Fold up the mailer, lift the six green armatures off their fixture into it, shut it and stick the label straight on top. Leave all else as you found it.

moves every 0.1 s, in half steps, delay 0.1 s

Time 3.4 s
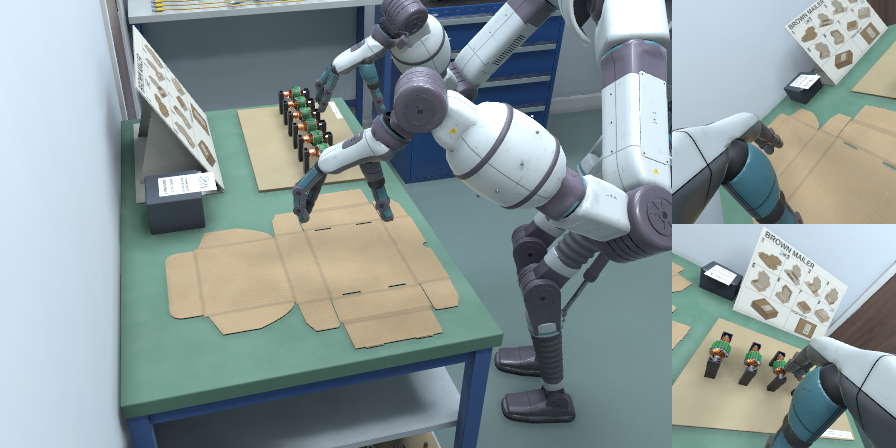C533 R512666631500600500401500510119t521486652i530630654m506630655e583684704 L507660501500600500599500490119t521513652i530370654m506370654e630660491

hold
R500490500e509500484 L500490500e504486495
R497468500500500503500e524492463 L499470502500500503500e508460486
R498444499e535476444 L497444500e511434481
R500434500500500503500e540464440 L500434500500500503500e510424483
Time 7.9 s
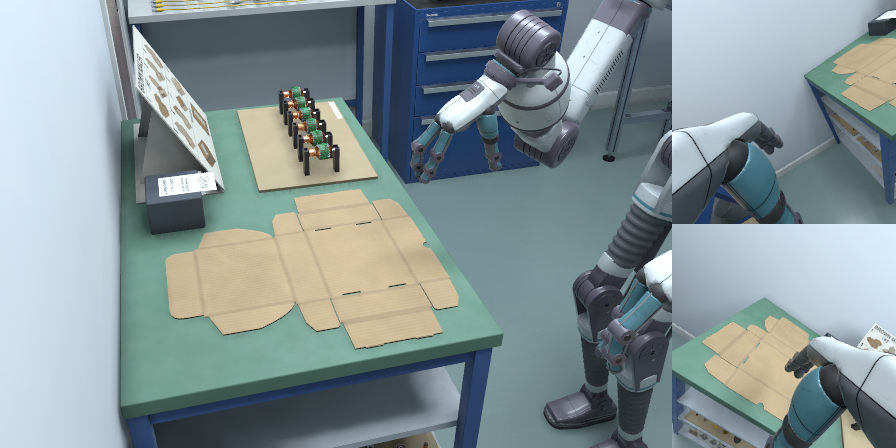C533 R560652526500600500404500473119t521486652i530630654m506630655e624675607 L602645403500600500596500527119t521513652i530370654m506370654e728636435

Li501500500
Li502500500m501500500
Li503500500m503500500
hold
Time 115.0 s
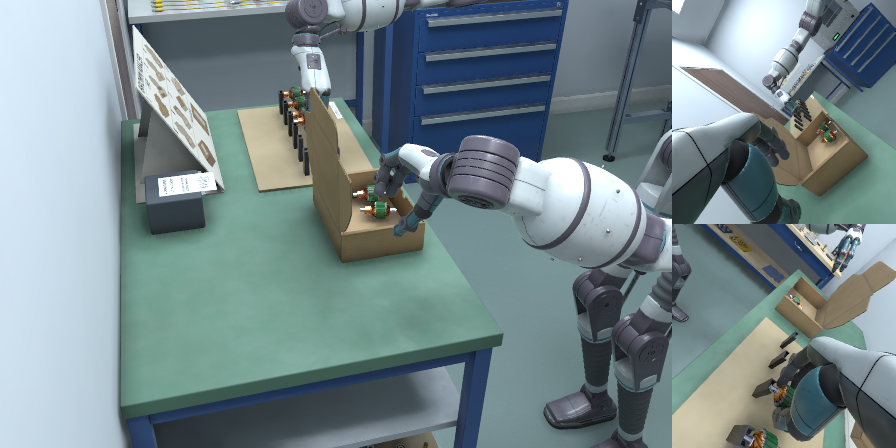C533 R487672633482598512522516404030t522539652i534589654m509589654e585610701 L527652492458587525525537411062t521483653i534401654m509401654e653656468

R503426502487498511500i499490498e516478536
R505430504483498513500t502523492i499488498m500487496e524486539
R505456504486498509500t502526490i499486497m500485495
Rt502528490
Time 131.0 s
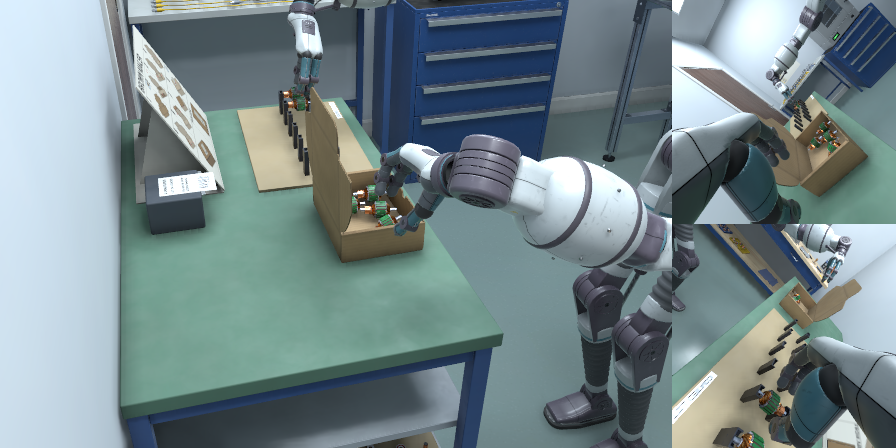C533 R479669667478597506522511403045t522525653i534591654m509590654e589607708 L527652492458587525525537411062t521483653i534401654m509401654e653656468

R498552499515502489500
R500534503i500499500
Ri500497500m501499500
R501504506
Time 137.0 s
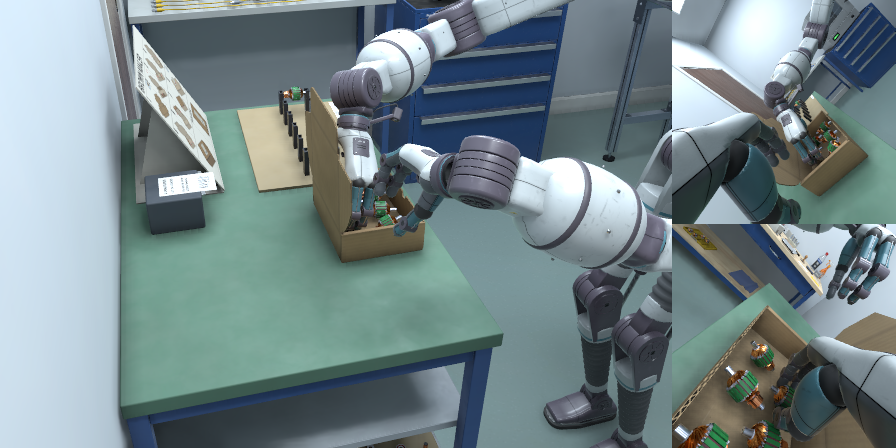C533 R509686543476597496517500401029t522539652i534588654m508590654e576628663 L527652492458587525525537411062t521483653i534401654m509401654e653656468

hold
hold
hold
hold
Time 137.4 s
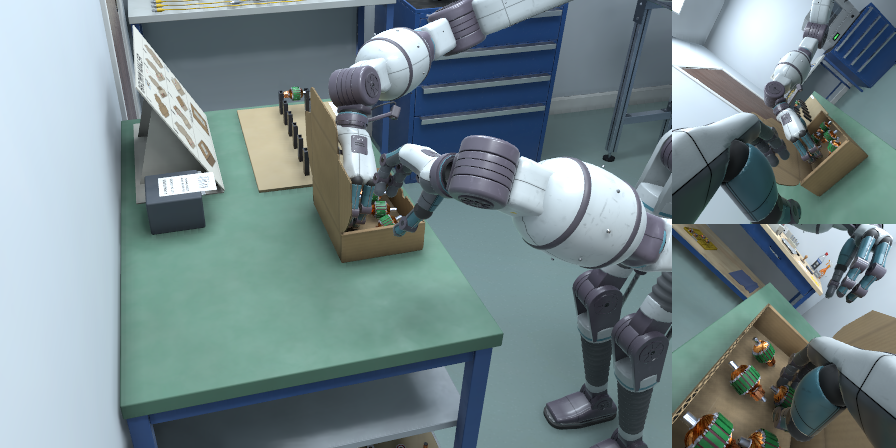C533 R509686544476597496517500401029t522539652i534588654m508590654e576628663 L527652492458587525525537411062t521483653i534401654m509401654e653656468

hold
R500500500t501516495i499492498m500491498
Rt500501500i500499500m500499500
Rt500499500i500501500m500501500
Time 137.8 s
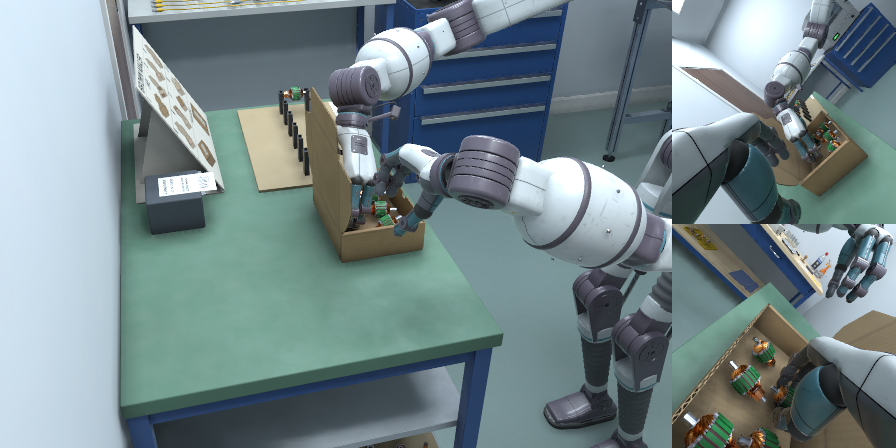C533 R508687544476597496517500401031t522538652i534589654m508590654e576628663 L527652492458587525525537411062t521483653i534401654m509401654e653656468

hold
Ri500501500m500501500
Rt500500499i500501500
Rt500498500i500502500m500502500
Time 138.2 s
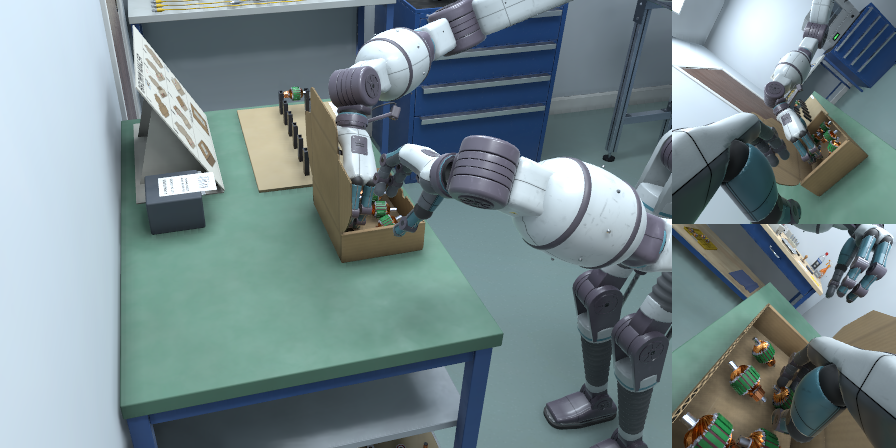C533 R509686544476597496517500401035t522537652i534591654m508592655e576628663 L527652492458587525525537411062t521483653i534401654m509401654e653656468

Rt500498500i500502500m500502500
R502492501
R506474502
R508454503m500499500
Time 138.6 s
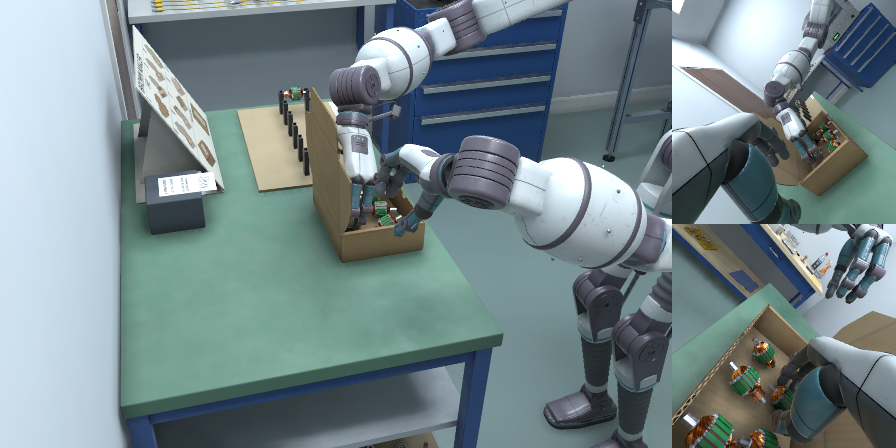C533 R509685544476597496517500401038t522535652i534593654m508594655e576628664 L527653492458587525525537411062t521483653i534401654m509401654e653656468

R508440506t500499500m500498500
R505434514t500493501
R504430525t500492501e492466531
R499434546t499493501i499499500m501499500
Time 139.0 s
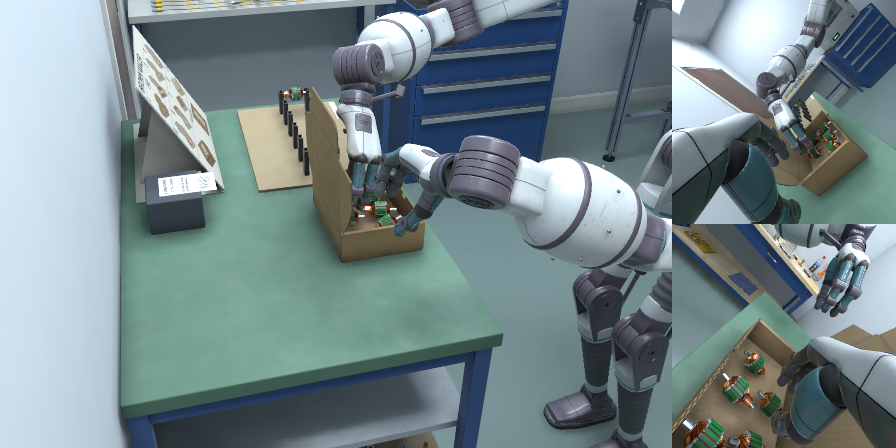C533 R510672547476597496517500401043t522529653i534593654m508592654e575623668 L527652492458587525525538411062t521483653i534401654m509401654e653656468

R494446577
R488462602t500498500i500498500
R484470614
R481474615t500499500e525476578
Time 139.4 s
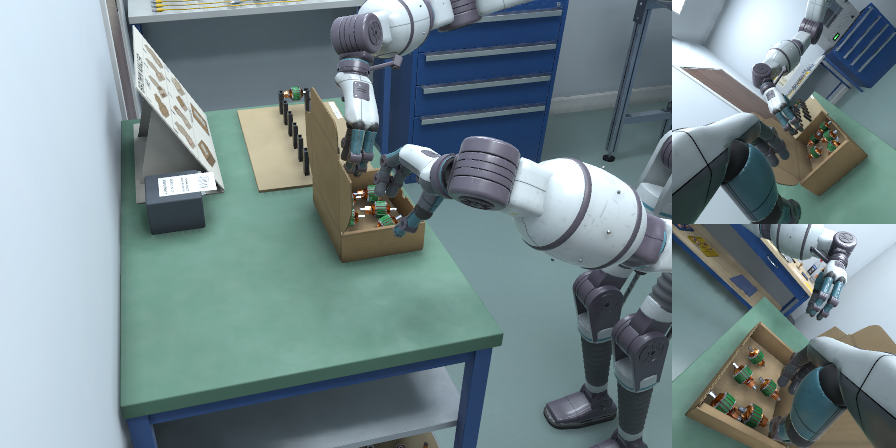C533 R509663564476597496517500401045t521526653i534591654m509591654e578618682 L527652492458587525525538411062t521483653i534401654m509401654e653656468

R479480615e528474574
R477488614e530478571
R477496614e532484565
R474500615500500500500e531486559
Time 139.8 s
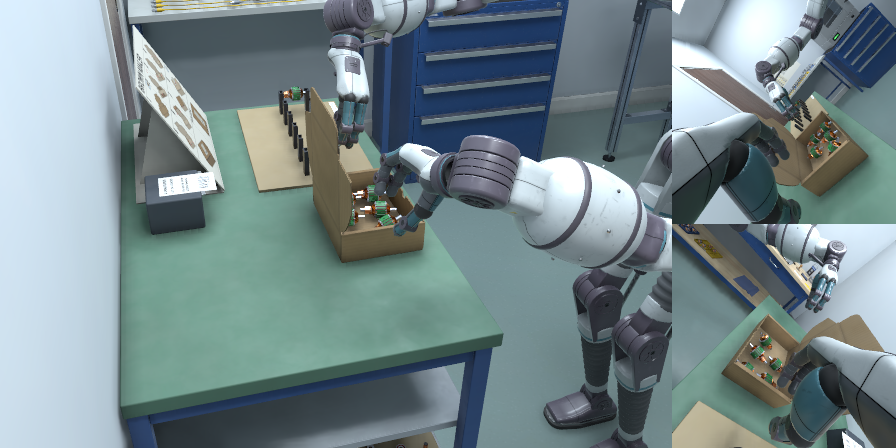C533 R504660587476597496517500401045t521525653i534591654m509591654e584614697 L527653492458587525525538411062t521483653i534401654m509401654e653656468

R471498615e531484557
R471498615
R473502613502500501500
R471498612500498503500
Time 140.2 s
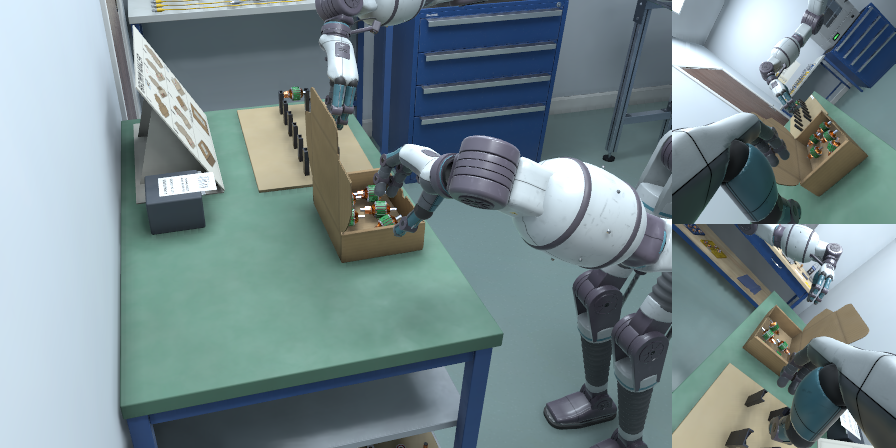C533 R499660610475597495517500401045t521525653i534591654m509591654e590611707 L527652492458587525525537411062t521483653i534401654m509401654e653656468

R470500614
R470500614500498503500e523482534
R468500613500498503500e521480530
R467500614500498503500
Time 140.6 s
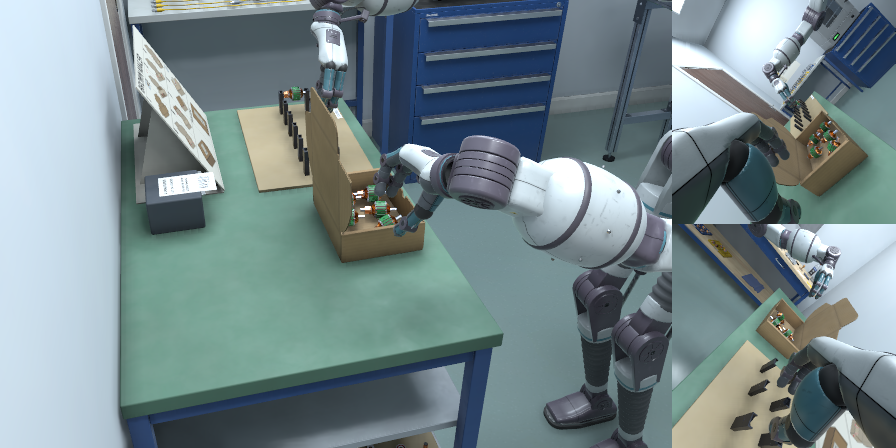C533 R493659633473596495519500402045t521525653i534591654m509591654e595608715 L527652492458587525525538411062t521483653i534401654m509401654e653656468

R467502611500498503500
R465502613500498503500
R462498611501498506500
R462500611e499486504
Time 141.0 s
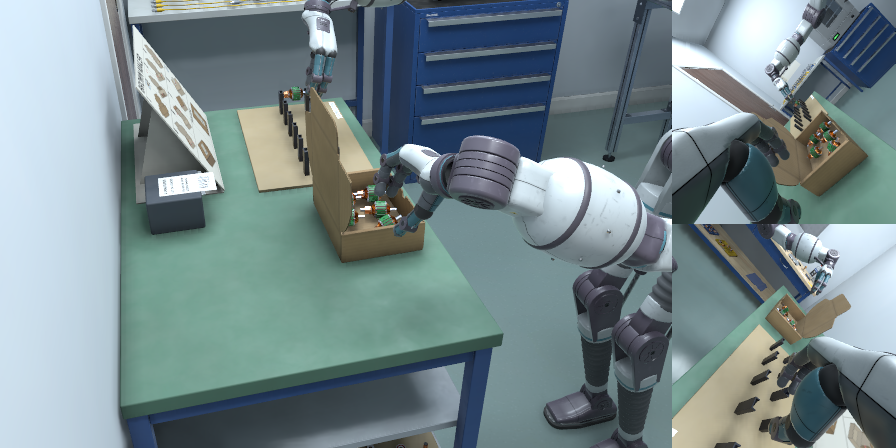C533 R486659655471595493520499402045t521525653i534591654m509591654e597606717 L527652492458587525525537411062t521483653i534401654m509401654e653656468

R460500610501498506500e493486500
R460500610501498506500e486488492
R459500608501498506500e480490483
R466500589502498504500e478490482
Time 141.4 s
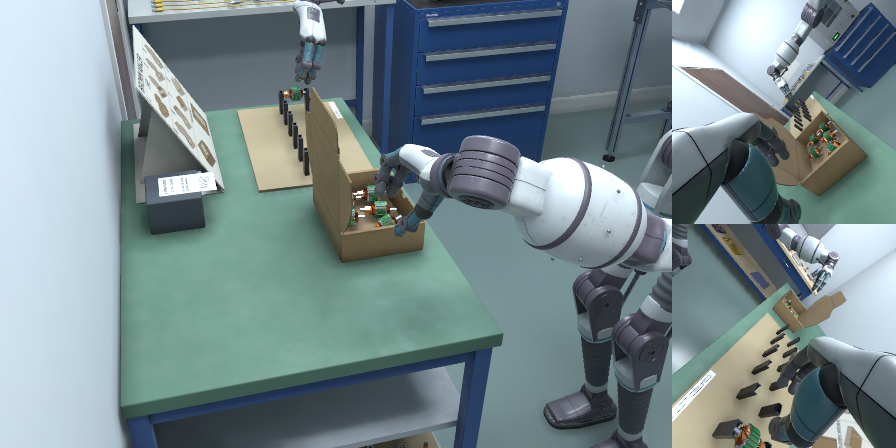C533 R478659677467594492522499402045t521525653i534591654m509591654e595604716 L527652492458587525525537411062t521483653i534401654m509401654e653656468

R482502549e487494488
R495502514502500501500
hold
hold
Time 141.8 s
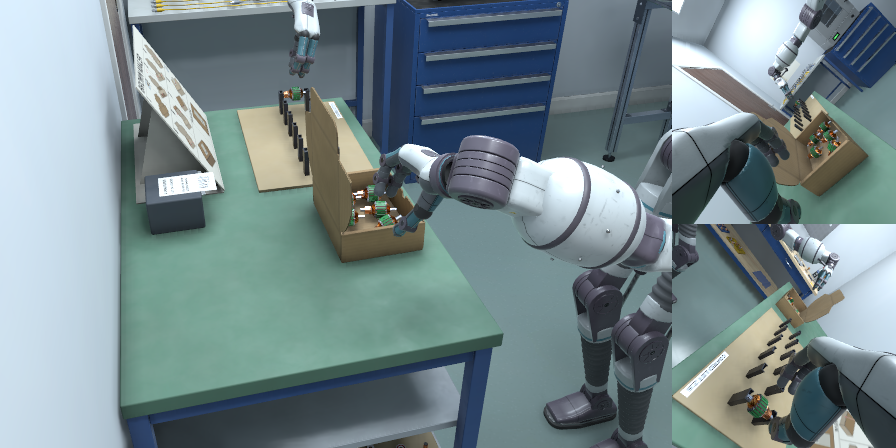C533 R475659684466594492523500403045t521525653i534591654m509591654e593603714 L527652492458587525525537411062t521483653i534401654m509401654e653656468

R501504498
hold
hold
R498502499
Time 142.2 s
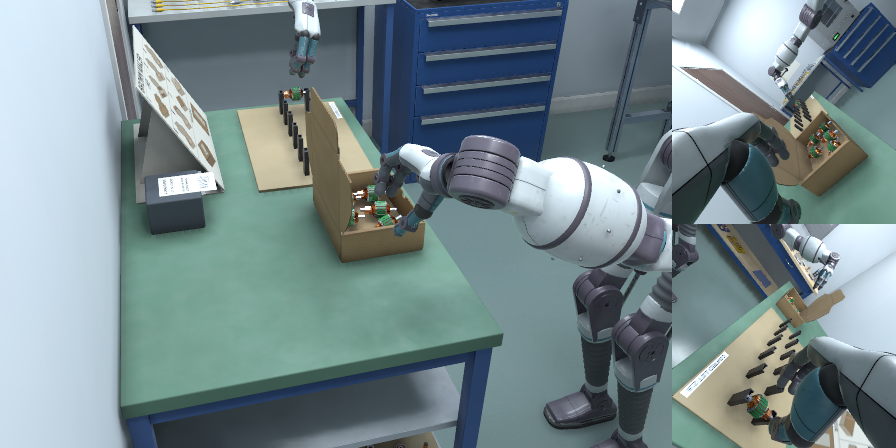C533 R475659684466594492523500403045t521525653i534591654m509591654e593604714 L527652492458587525525537411062t521483653i534401654m509401654e653656468

hold
hold
hold
R496524499511500491500
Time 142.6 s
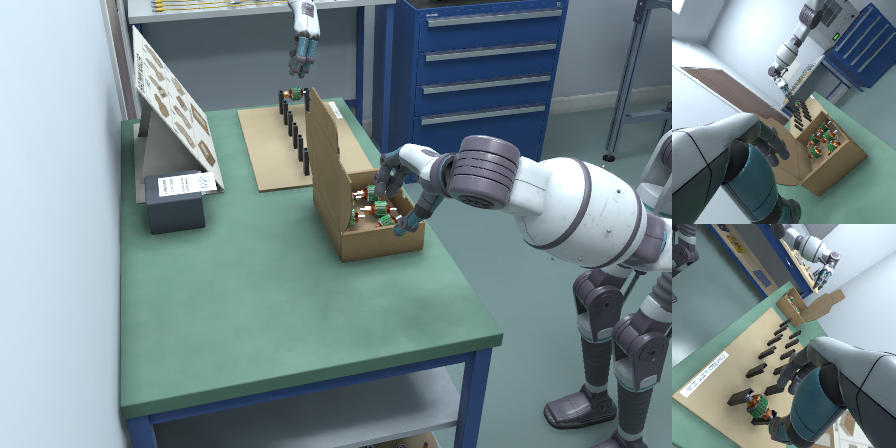C533 R475659684466594492523500403045t521525653i534591654m509591654e593604714 L527652492458587525525537411062t521483653i534401654m509401654e653656468

R493550500523502482500
R489566495528502475500
R492564497528504475500
R495554496519502484500
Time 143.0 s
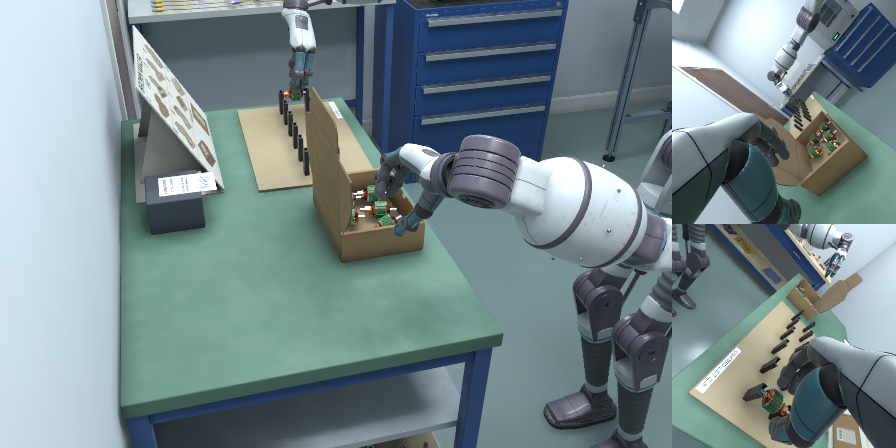C533 R474671684480598507522512403045t521525653i534591654m509591654e584604703 L527653492458587525525537411062t521483653i534401654m509401654e653656468

R500542500510502493500
R502526504
R501512506i499497500
R499502504502500501500m500498500
